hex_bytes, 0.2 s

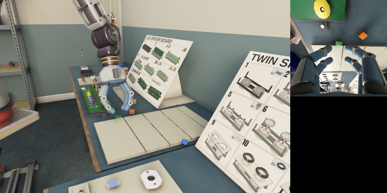R -96 287 614, 16 94 -30, 89 0 45, 32, tips 18 -24 146, 18 24 146, -18 24 146, -18 -24 146. Base. Camera 339, 0 37 93, 100 0 0

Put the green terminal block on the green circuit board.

7FD80180D800800800BDE800800800800800800800800800800800800800800800
